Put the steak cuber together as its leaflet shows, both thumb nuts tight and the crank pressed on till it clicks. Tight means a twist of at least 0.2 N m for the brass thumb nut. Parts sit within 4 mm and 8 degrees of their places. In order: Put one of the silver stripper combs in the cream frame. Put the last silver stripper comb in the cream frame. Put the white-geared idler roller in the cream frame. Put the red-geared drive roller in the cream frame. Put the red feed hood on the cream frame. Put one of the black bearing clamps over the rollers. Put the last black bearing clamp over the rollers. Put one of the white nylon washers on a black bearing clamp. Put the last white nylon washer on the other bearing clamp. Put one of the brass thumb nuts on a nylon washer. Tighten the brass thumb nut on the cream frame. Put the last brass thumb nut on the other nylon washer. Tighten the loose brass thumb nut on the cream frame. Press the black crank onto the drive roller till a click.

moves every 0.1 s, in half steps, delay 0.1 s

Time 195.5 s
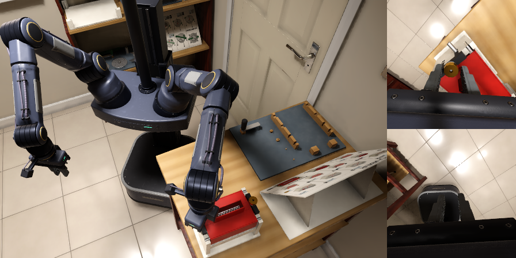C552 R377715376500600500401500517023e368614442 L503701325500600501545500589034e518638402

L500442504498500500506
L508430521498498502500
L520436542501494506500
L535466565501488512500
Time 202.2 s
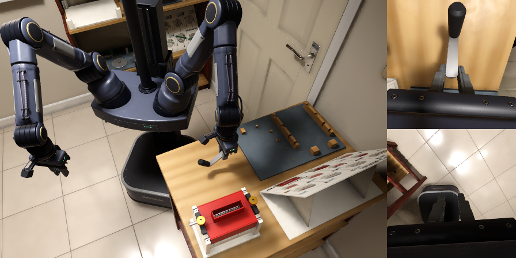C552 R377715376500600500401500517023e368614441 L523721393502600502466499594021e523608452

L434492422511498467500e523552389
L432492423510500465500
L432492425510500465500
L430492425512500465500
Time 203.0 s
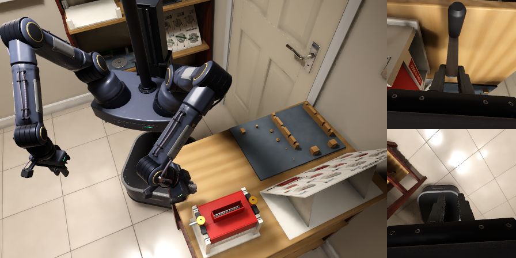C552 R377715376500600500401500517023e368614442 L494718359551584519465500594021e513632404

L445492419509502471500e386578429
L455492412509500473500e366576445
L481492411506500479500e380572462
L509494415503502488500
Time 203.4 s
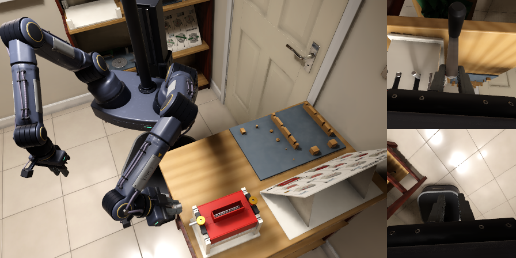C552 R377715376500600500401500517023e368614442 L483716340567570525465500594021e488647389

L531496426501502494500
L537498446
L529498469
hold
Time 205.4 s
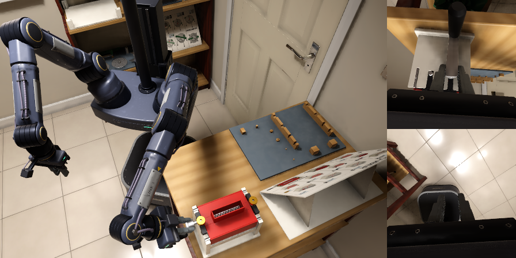C552 R377715376500600500401500517023e368614442 L495716327570567526466500594021e480660384

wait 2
L502498504
L507498505
L511498505
L513500507
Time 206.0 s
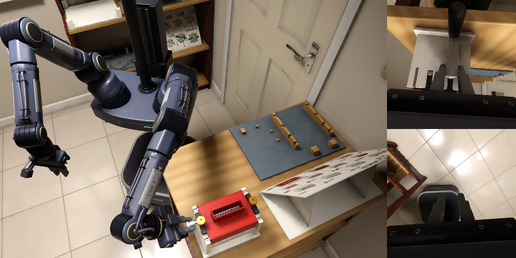C552 R377715376500600500401500517023e368614442 L495716328570567526466500594021e481659385

L517500506
L521500508
L523498510
L527498509
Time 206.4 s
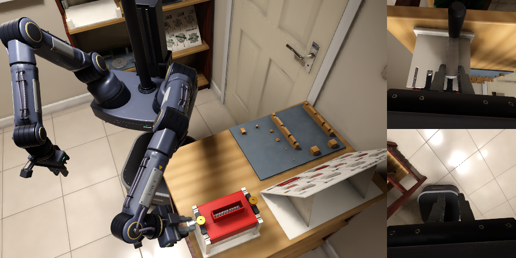C552 R376715376500600500401500517023e368614442 L495716328570567525466500594021e482657385

L529500509
L502498504500500500500 B500500500
L502500502500498498500
hold
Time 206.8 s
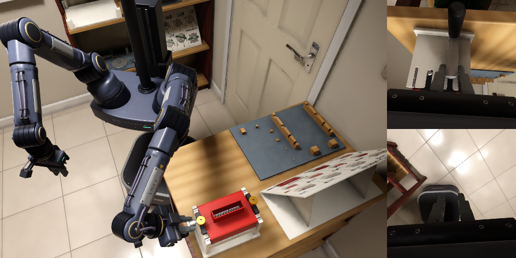C552 R376715376500600500401500517023e368614442 L495716328569568525467500594021e483656385

hold
hold
hold
L504500502502498498500
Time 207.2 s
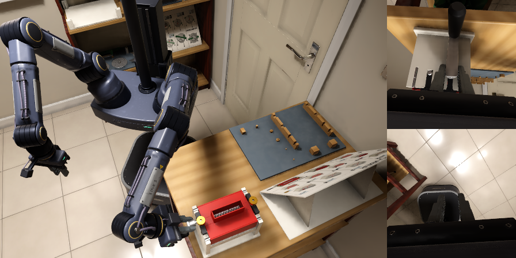C552 R377715376500600500401500517023e368614442 L495716328569568525466500594021e482657385

L500500500502498496500
L496500500
L490500499
L488502497500500498500
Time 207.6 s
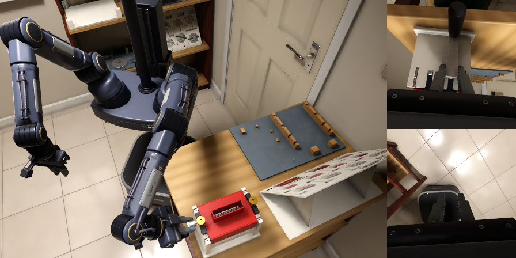C552 R377715376500600500401500517023e368614442 L496716328570566526465500594021e481659384

L500498502500500500500
hold
hold
hold
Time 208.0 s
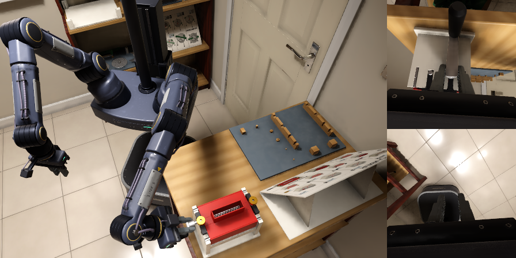C552 R377715376500600500401500517023e368614442 L495716327570566526465500594021e480660384

hold
hold
L500500502500500500517
hold
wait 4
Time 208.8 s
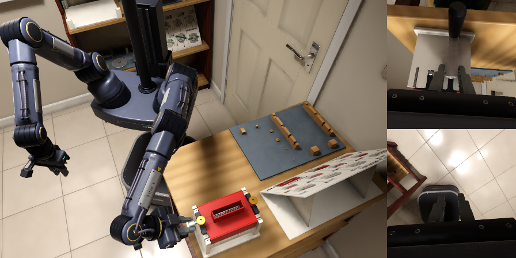C552 R377715376500600500401500517023e368614442 L495716327570566526465500594031e480660384

hold
L492482501498502502500
L482462498497502508500
L474442497493500513500
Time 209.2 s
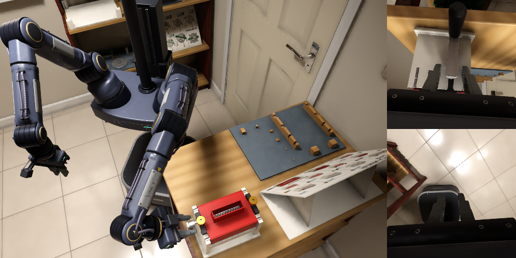C552 R377715376500600500401500517023e368614442 L495715327570566526466500594038e480659384

L472438497494498517500
L464428502492500521500
L457424512491500527500
L456420519489500529500
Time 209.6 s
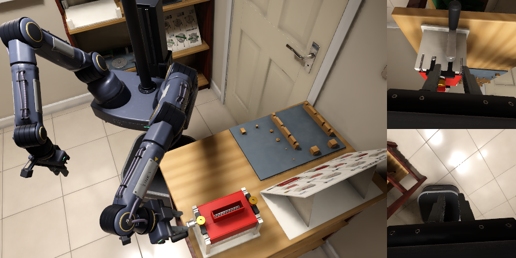C552 R377715376500600500401500517023e368614442 L488702326561576523465500594038e479652387

L458424518489500529500
L463436516491500525500
L471450513494500521500
L483470510495500513500
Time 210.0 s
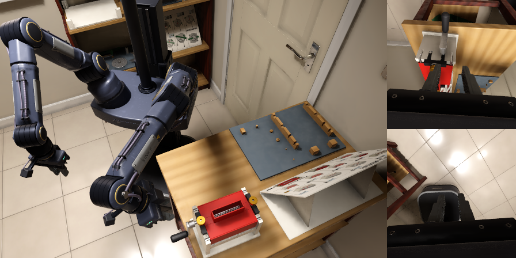C552 R377715376500600500401500517023e368614442 L479686329545588516466500594038e483640392

hold
L500498504
hold
hold
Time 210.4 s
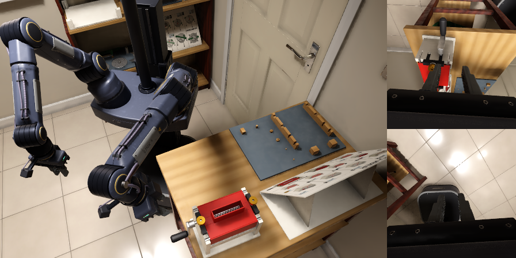C552 R377715376500600500401500517023e368614442 L477683330540591514466500594038e484637394

hold
hold
L502500504
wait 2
L500498502
hold
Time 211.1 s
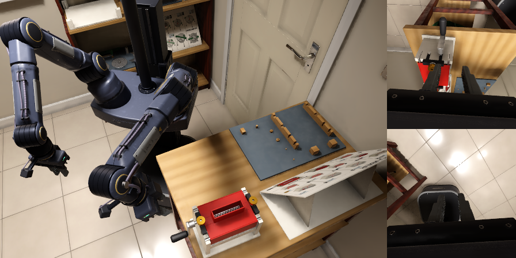C552 R377715376500600500401500517023e368614442 L477683330540591514466500594038e484637394

hold
hold
hold
hold
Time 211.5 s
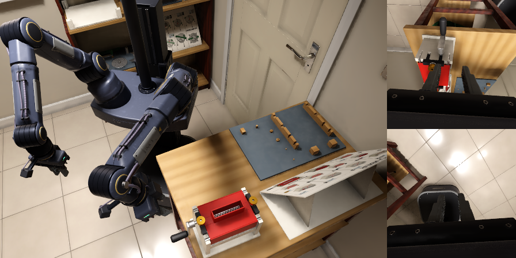C552 R377715376500600500401500517023e368614442 L477683330540591514466500594038e484637394

hold
hold
hold
hold
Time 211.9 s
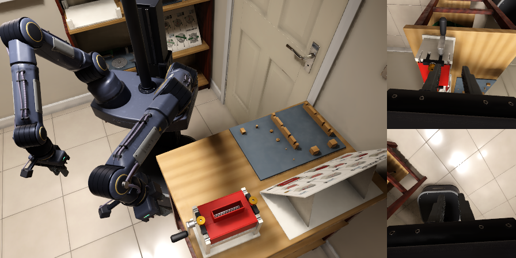C552 R377715376500600500401500517023e368614442 L477683330540591514466500594038e484637394

done
